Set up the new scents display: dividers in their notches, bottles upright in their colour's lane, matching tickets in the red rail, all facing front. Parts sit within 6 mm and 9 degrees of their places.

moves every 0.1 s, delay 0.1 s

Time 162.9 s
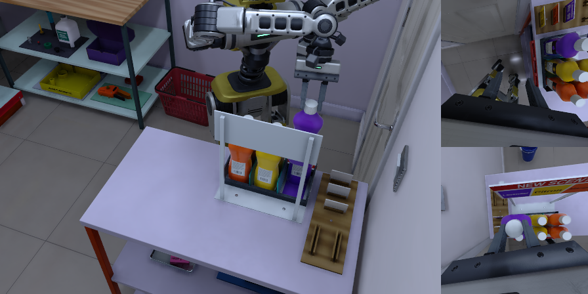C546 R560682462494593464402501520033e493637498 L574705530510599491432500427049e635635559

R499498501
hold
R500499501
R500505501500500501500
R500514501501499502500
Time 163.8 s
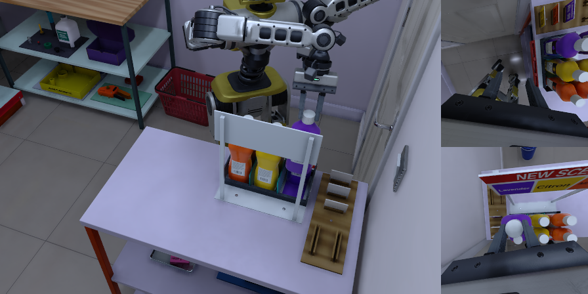C546 R559694462493593464402500519033e493641495 L574705529510599491432500427049e635635559

R500539503e503511494
R500536503e504512494
R500531503
R500527503
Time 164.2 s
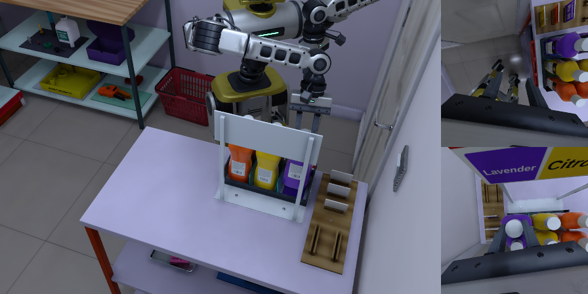C546 R559712463493593464402499519033e493647492 L574705530510599491432500427049e635635559

R501521502
R500515501
R500510501
R499506501
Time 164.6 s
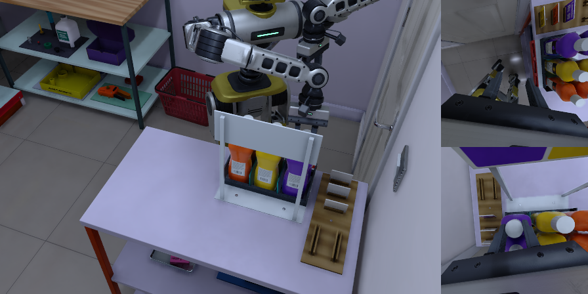C546 R560723463492593465402499519033e495652489 L574705529510599491432500427049e635635559

R500501501
hold
hold
R500501500500500500517
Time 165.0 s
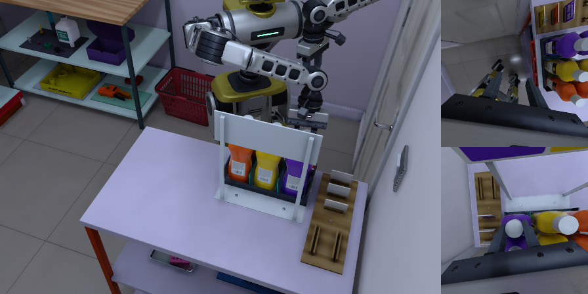C546 R560724463492593464402499519033e495652489 L574705530510599491432500427049e635635559

hold
hold
hold
hold
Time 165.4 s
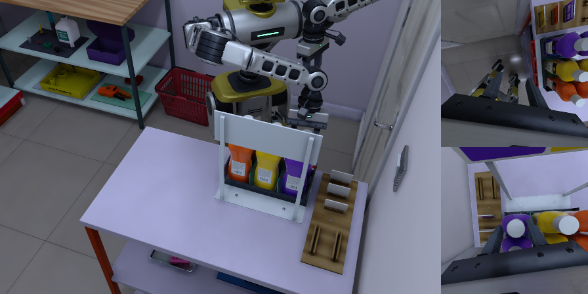C546 R560724463492593464402499519050e495652489 L574705530510599491432500427049e635635559

hold
hold
hold
hold
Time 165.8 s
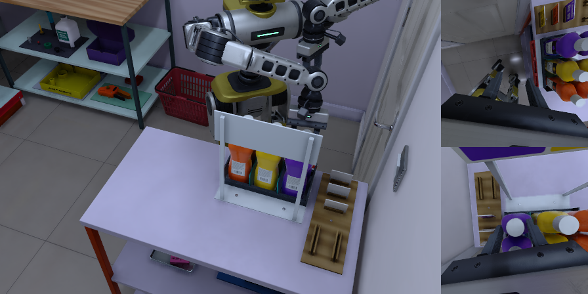C546 R560724463492593464402499519050e495652489 L574705530510599491432500427049e635635559

hold
hold
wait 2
R500492501
R500483503
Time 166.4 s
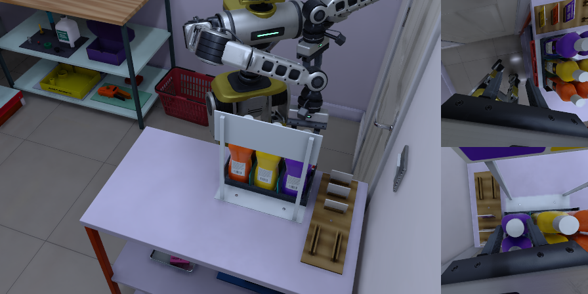C546 R559724464492593464402499519050e495652489 L574705530510599491432500427049e635635559

R496471507500501500500
R489463511500502500500
R475465515500504501500
R461473517500506501500 L500501499500500500478
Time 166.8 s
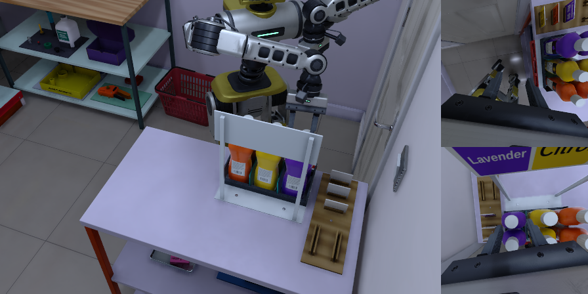C546 R556711467492593464402499521050e492646492 L574705530510599491432500427049e635635559

R454480518500508500500 L501505494500497499500
R451484519500509500500e458485511 L503510486500494499500
R450487519500511501500e458487513 L506518474500490498500
R449488519500513501500e458492514 L510526464501486497500
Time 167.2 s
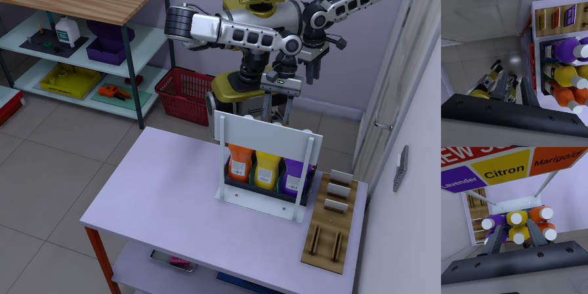C546 R536702476487593465406500533050e474639496 L575708525512599491437501422027e634635557

R449489520501514500500e458496516 L512530459501486496500
R449489521501515500500 L514531458500487496500
R449488521500515501500 L516530458499489497500
R450488521500513501500 L519530459498491498500
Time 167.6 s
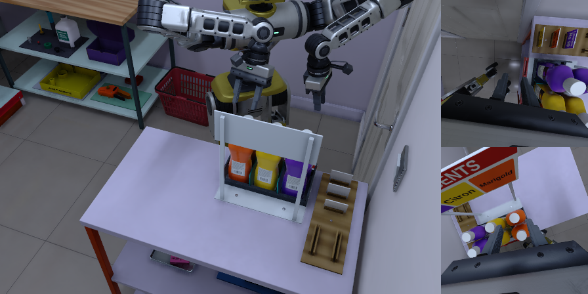C546 R514697484481593469414500552050e455636503 L581721507518598496454505411027e629640545

R453490519501511501500 L521530459498493499500
R458492517501509500500 L522529459498494500500
R469494512500506500500 L524529460498496501500
R481496507500504501500 L525530462498497502500
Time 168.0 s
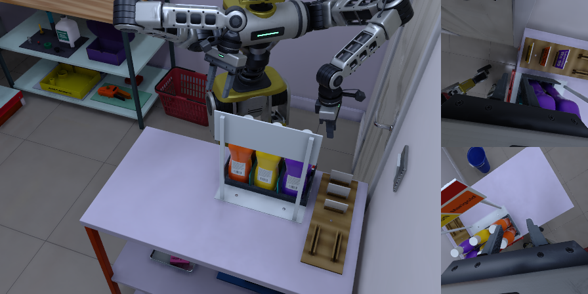C546 R495692492477593472423500564050e437641511 L590734490520598496464504407027e628650537

R492499503 L524534466498498502500
R498500501 L520537472498499502500e499525489
L512532483499499502500e498520491
L506525493
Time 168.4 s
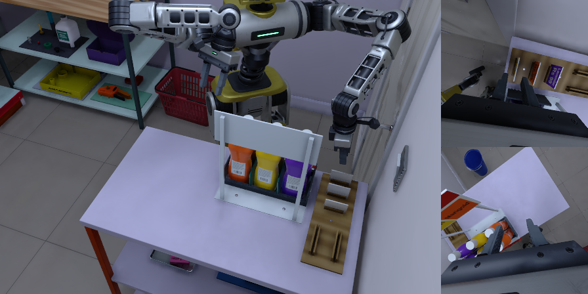C546 R492692494475593473424499565050e433643514 L599749476517598495467501406027e628661532

L502515498
L500506499e502507500
Le503505501
L500500500
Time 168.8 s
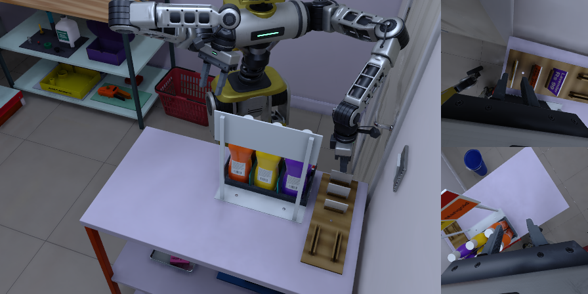C546 R491692494475593473424499565050e433643514 L600755475517598495467500406027e628666530

hold
hold
L500507500
L500513500500501500500
L501519500
